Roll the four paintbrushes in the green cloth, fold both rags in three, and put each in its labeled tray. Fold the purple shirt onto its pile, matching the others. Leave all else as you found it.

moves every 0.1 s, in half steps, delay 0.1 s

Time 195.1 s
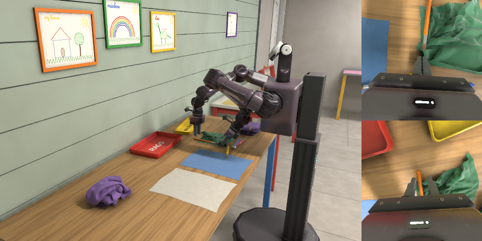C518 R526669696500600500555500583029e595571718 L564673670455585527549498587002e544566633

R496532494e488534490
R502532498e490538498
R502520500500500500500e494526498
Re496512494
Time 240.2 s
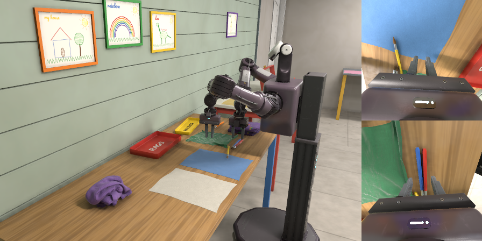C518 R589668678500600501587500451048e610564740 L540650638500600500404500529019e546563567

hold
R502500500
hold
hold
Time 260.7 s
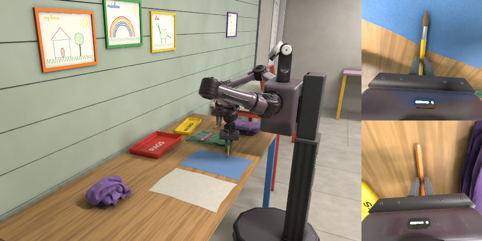C518 R572677769500600500585500448012e640578766 L570676648500600501402500520012e535570594

hold
hold
L500500498
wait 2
R502494498 L500480498
R502490498 L500458500
R502484498 L497444518498504500500
R502482498 L489446538498510500500
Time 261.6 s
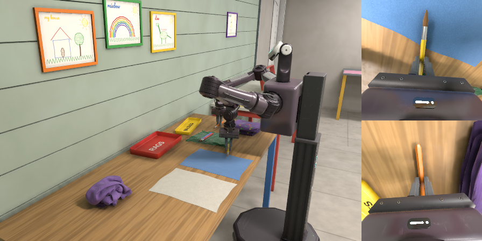C518 R571676769500600500585500448012e640577766 L569672648500600501402500520012e536568592

R502482500 L482464559500512500500
R500484500 L477486573500514500500e504486558
R500482498 L475496577500514500500e506488568
R502480498 L475498579502514502500
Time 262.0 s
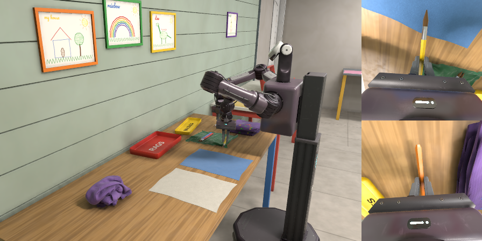C518 R572672769500600501585500448012e641576766 L566664660500600499404500529012e538563600

R502480498 L477498577502516502500
R502482498498498500500 L477496575500516500500
R502482498 L475496575500514500500
R500480498500500500500 L475498577502514500500
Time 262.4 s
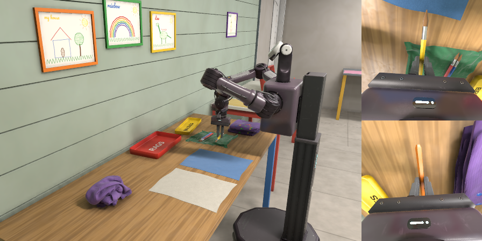C518 R572668769500600500586500448012e642574766 L560664677500600499408500540012e539562614

R500480496 L475498577502514500500
R502482496 L475500573502514500500e522502561
R502484498 L476510565502512502500
R502484498 L480520553502510502500
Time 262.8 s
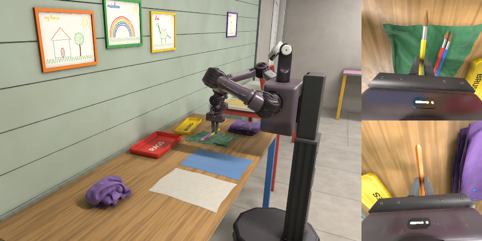C518 R572665769500600500586500448012e643573766 L554664695500600499413501549012e543563627

R500486496 L487530532
R500490496 L490530512
L496518502
L500504498
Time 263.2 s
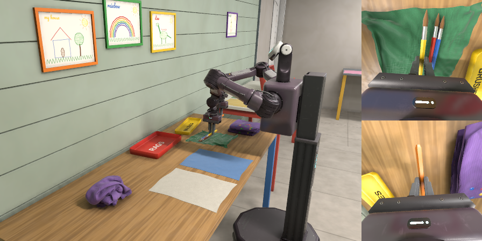C518 R572662769500600500586500448012e643572765 L550670703500600500415500553012e545567635

hold
R502498498
hold
hold
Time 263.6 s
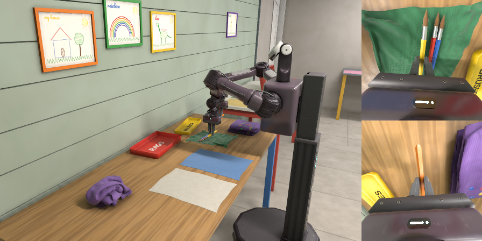C518 R572662769500600500586500448012e643572765 L550671703500600500415500553012e545568635

hold
L500498496
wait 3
L502504498
L502510498
L502514496
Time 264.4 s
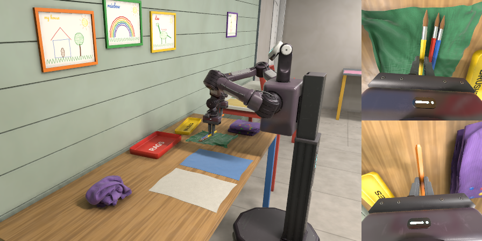C518 R572662769500600500586500448012e643572765 L550671703500600500415500553012e545568635

L502514496
L502514496500500500500
L502512498
L502506498
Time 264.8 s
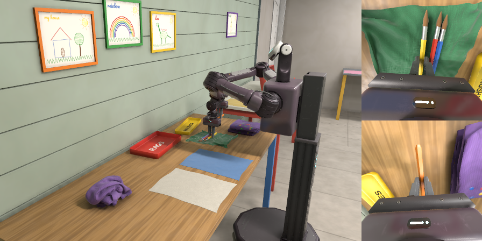C518 R572662769500600500586500448012e643572765 L550675703500600500415500553012e544570636

hold
hold
L500500496500500500510
L500500496500500500506
hold
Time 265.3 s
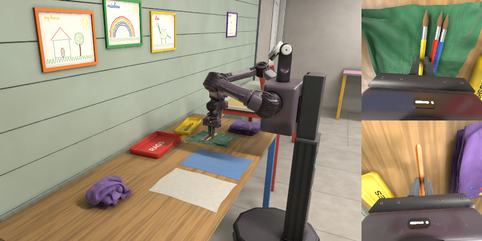C518 R572662769500600500586500448012e643572765 L550676703500600500415500553012e544571636

hold
hold
hold
hold
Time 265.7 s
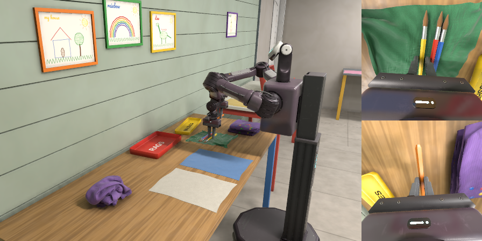C518 R572662769500600500586500448012e643572765 L550676703500600500415500553018e544571636

hold
R499496482 L502476498
R497496466 L500454496
R494494452 L486442487500498498500
R494494442 L469440475e501464470
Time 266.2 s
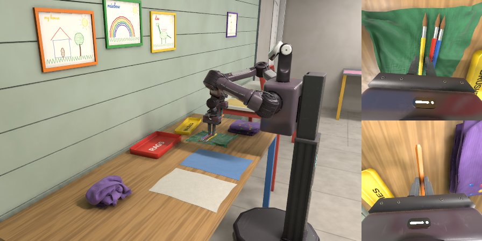C518 R571662764500600500586500448012e643572765 L550669702500600500415500553018e544568635

R492494438e482492491 L453456464
R492494438 L442476454
R494496438 L436486450
R494498438 L434486450
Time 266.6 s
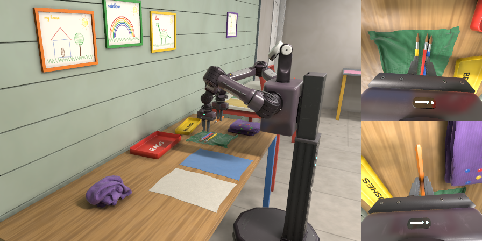C518 R569661751500600500586500448012e640570764 L539661694501600500415501552018e543562626

R494500440 L434486448
R496500440 L436488448
R496500438500500502500 L436488448500498500500
R496500440e473486483 L436486450e489508466
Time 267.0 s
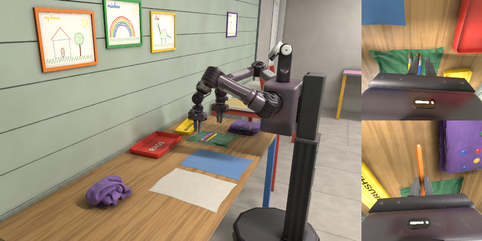C518 R568661738500600500586500448012e635571762 L525659683501600500415501552018e540561616

R498502444e471476477 L440488454e489510472
R498500450e473482479 L449490460
R499500460e478498487 L461492467
R499500472 L471492475
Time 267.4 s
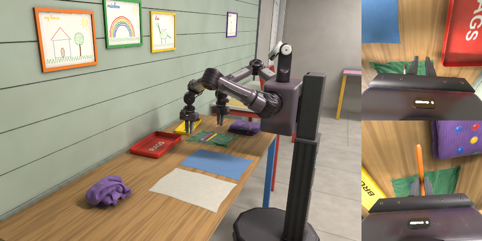C518 R567662727500600500586500448012e630567758 L512656674501600500414501552018e539562608

R501500486500502500500 L486496487
R502500494 L496498496
hold
hold
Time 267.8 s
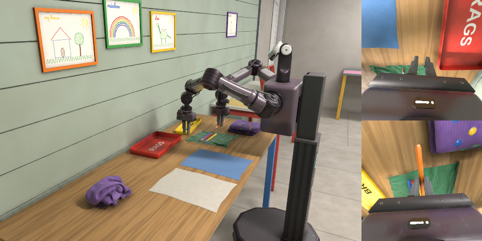C518 R567662724500600500585500448012e628567757 L509656671501600500414501552018e539562606

hold
hold
R502498502 L504498500
L506498502
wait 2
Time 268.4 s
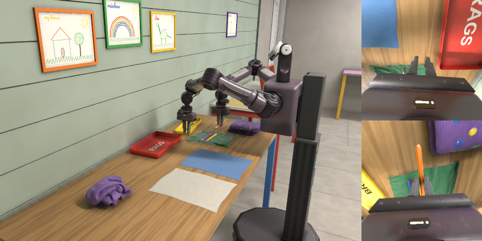C518 R567662724500600500585500448012e629567757 L509656672501600500414501552018e539561606

hold
R495500480
R487504460
R476506445
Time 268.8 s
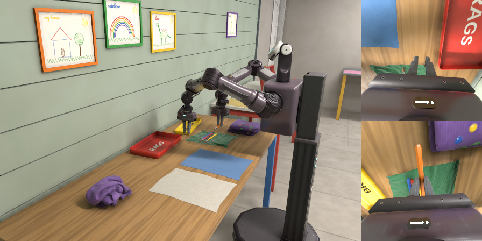C518 R566662721500600500585500448012e627567757 L509656672501600500414501552018e539561606

R472504433
R471506429
R471510431e448504456
R476520441
